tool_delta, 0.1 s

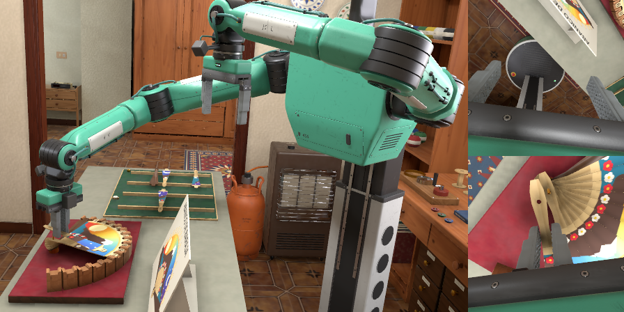R -412 573 1190, -1 100 1, 51 -1 86, 15. L -8 212 1083, 0 100 0, -67 0 75, 110. Base. Camera 672, 2 27 96, 100 -7 0

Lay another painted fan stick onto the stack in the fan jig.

R501499512500501500485 L500500500 B500500500
